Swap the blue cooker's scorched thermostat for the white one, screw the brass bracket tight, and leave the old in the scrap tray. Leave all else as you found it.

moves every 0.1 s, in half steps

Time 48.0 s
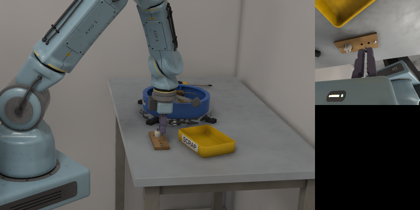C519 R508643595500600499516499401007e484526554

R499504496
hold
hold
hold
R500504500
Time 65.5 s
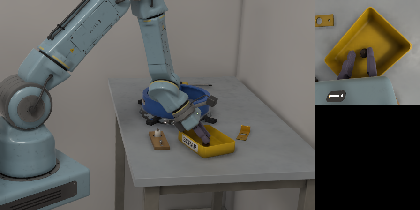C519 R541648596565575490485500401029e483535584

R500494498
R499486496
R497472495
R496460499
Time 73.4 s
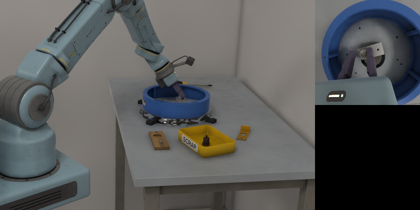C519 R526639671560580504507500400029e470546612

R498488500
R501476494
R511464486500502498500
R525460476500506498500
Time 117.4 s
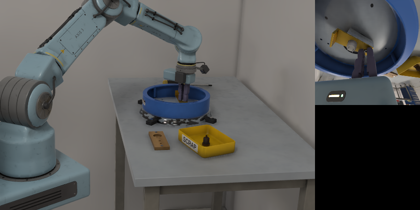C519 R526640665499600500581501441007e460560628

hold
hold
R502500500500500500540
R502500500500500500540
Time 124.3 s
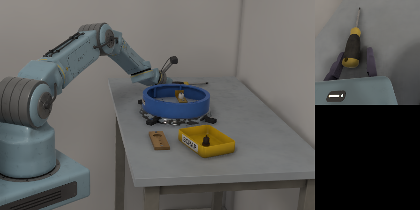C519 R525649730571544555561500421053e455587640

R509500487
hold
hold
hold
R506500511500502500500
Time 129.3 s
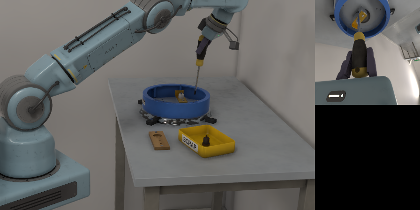C519 R535597657457588521456500410031e496556592

hold
hold
hold
R485502505496500497500
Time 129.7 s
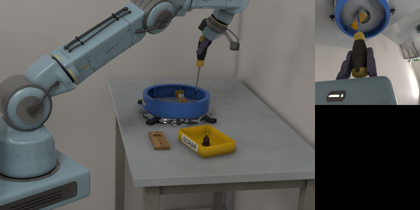C519 R535597657458588521456500410031e497556592

R467506512495500493500
R452506517494500491500e473456495
R451508519492500490500e470460498
R462512515494500491500e477472502
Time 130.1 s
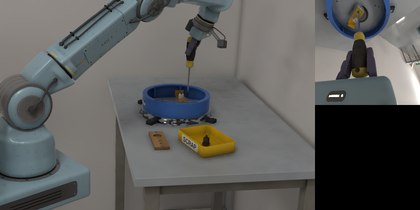C519 R527599660463591517456499410031e491548592

R475516511e485484501
R489514504
R495512503
R495508503
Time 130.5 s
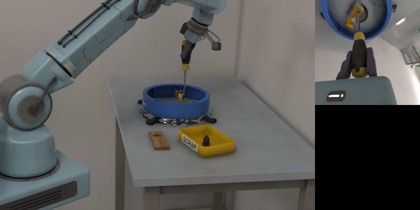C519 R523602662465592516456499410031e489546592

R495508503
R498508502
R502508500500500500500
R502510498
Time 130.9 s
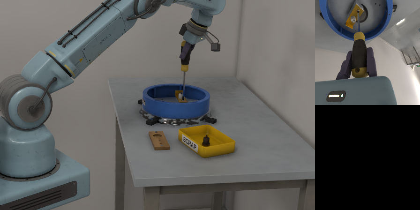C519 R522603662465592516456499410031e489546592

R502508498
hold
hold
R500510502498512500500
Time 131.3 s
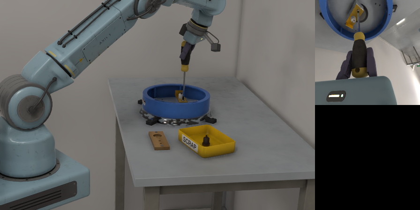C519 R523603662465592516455499411031e489546592

R500510502498524500500
R497510504498536500500
R497510505498546500500
R497510505496552499500
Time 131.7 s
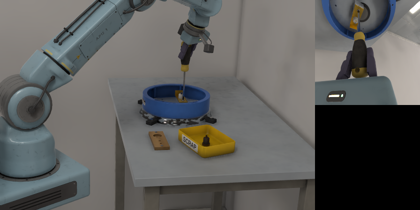C519 R522603663472592526431500427031e487541589

R499510506496554501500
R499510506496554501500
R499510506496552501500
R498512508496554501500
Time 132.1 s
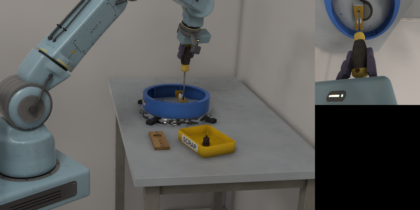C519 R521603665483592536409500458031e481535587

R500512508496554501500
R501512506496556501500
R503512507496556501500
R503512507496556501500
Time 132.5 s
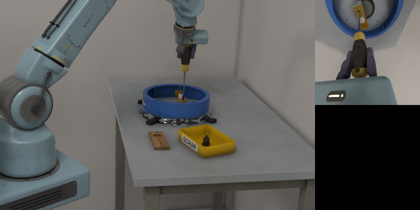C519 R521603666498592539400500496031e474530588

R503512507495556503500
R505512507498556502500
R505512505498554502500
R504512503497544504500
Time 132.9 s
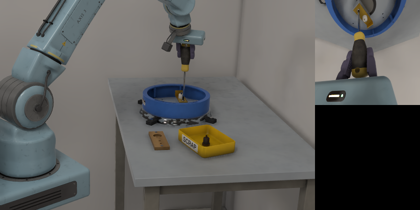C519 R522603668512592537405500531031e466527592

R504512503497530504500
R502512500497524504500
R502512500498524502500
R502512500498524502500
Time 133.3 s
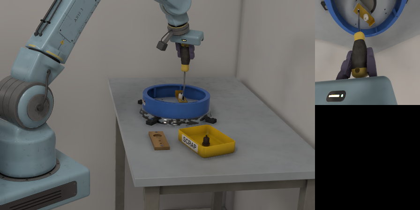C519 R522603668517592536410500543031e463527595

R504512501497524504500
R504512501499524504500
R504512501499524504500
R502512500498524502500
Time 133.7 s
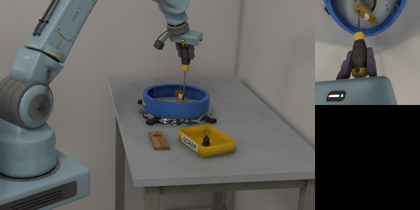C519 R523603669521592533417499555031e460527597

R502512500498524502500
R504512501500524502500
R504512501499524504500
R504512501499526504500
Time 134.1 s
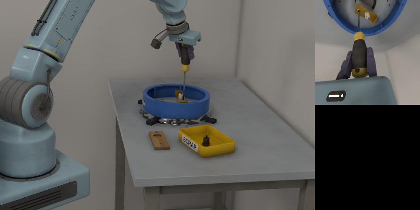C519 R523603669525592530423499564031e458528600

R504512501500526502500
R502512500500524502500
R504512501500524502500
R504512501500524502500
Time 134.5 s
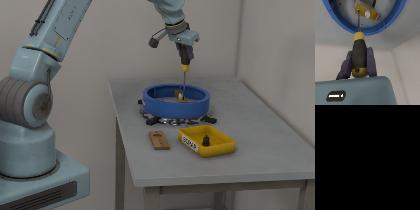C519 R524603669529592527434499575031e455528602

R504512501500526502500
R500500500500500500500
hold
hold
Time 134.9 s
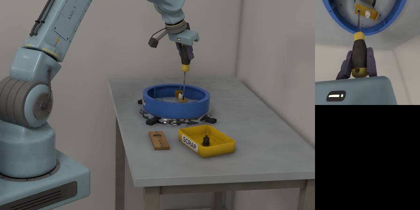C519 R524603669529592526435499576031e455528603

hold
hold
R502498500
R500490500500496500500
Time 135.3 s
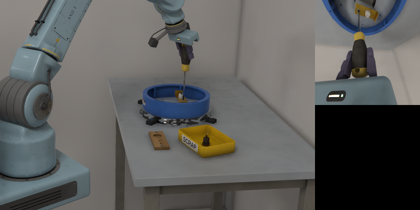C519 R524603669529592526435499576031e455529603

R500480500500490500500
R498476500500474502500
R496478501497454504500
R495476503497438504500
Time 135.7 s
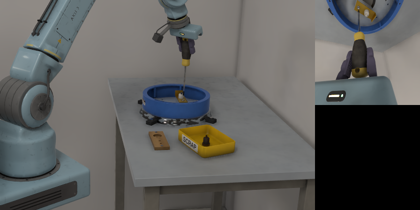C519 R523598669520593531417499556031e458527599

R493478507497430504500
R491482515496426501500
R490486520496424501500
R487490524496422501500
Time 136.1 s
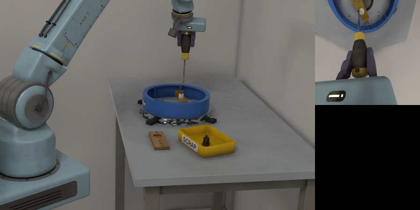C519 R521594673501594533400500504031e468530595

R487494524496422501500
R487496526496424499500
R489494522496426497500
R490494520496424497500
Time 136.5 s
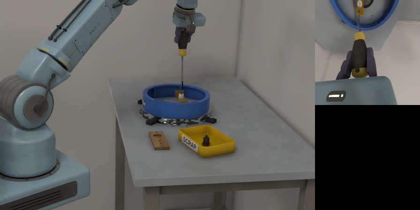C519 R519592678485596525414500449031e477539600

R490496518496424497500
R488500520495428495500
R483500525492436490500
R472506539486446479500
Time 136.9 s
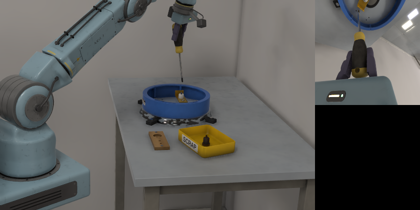C519 R516592683482598511450500413031e479552610

R465512552484456466500
R464518556484458458500
R475524552486460456500
R487532557489460455500
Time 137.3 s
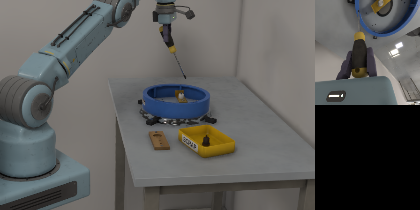C519 R509597695511599498479500402031e468559623

R498536563493460454500
R509540569497460453500
R520544573501458453500
R530548577505458454500
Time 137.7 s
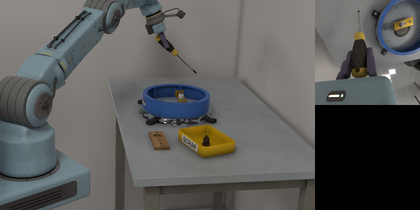C519 R511604708541591503506500400031e460566631

R537554581507460454500
R537570579511466453500
R534586574513472454500
R527596560514480458500
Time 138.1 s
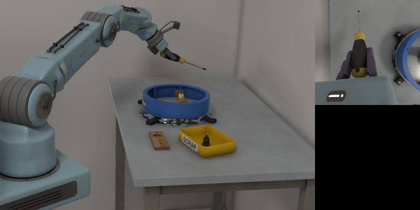C519 R519621726569568524533499406031e457578637

R517602548516486462500
R513596535515490466500
R511590525514492470500
R509578514510496480500
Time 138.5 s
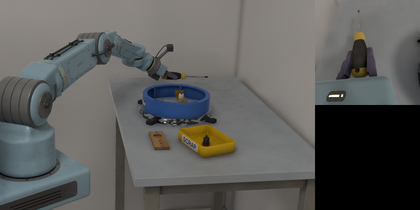C519 R521642734581547535539500408031e452594642

R507558507506498489500
R505542503
R502530500
R500514498500500498500
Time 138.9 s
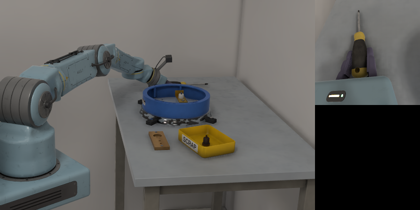C519 R522649734582544536540500408031e452604643

R500506498
hold
hold
R500502500500500502524
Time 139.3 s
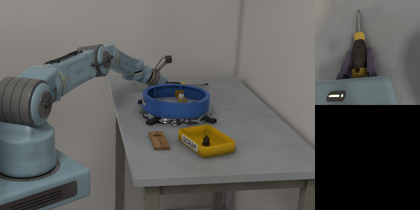C519 R522650734583544536540500408032e452604643

hold
R500502500500500500500
hold
hold
hold
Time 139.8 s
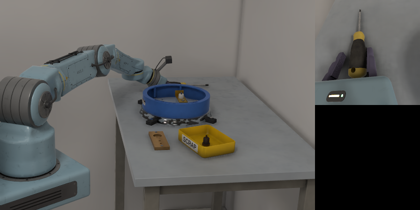C519 R522650734582544536540500408055e452605643

R500494498
R503486495
R504472493
R501456494
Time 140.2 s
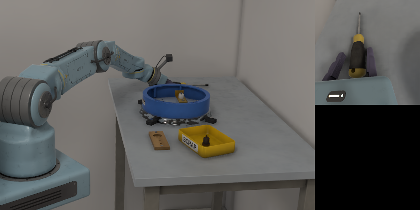C519 R522647733582544536540500408055e451600643

R494442487499502506500
R488434477493504517500
R480430467489506524500
R475426460488508530500
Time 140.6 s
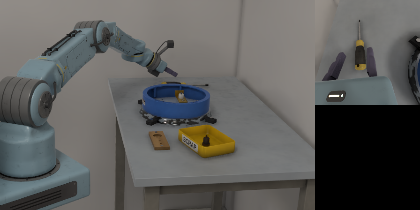C519 R520633729578554532538500407055e451582640

R471426460490508531500
R475430462490508529500
R480444469491506525500
R486458477492504519500
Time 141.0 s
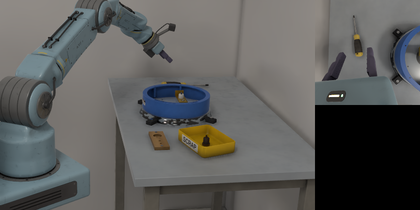C519 R514619721567570524533500406055e454566634

R491476486496504511500
R497490495
hold
hold
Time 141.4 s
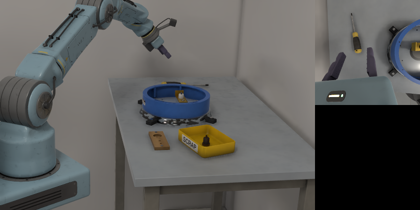C519 R513615719564574521532500405055e454564632

hold
hold
hold
hold
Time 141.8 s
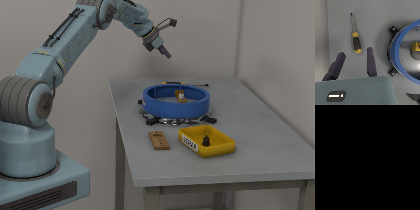C519 R513615719564574521532500405055e454564632

hold
hold
hold
hold
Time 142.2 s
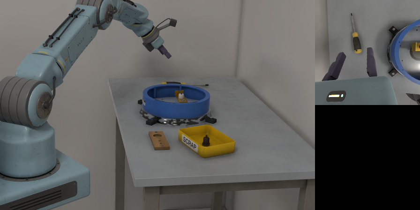C519 R513615719564574521532500405055e454564633

done
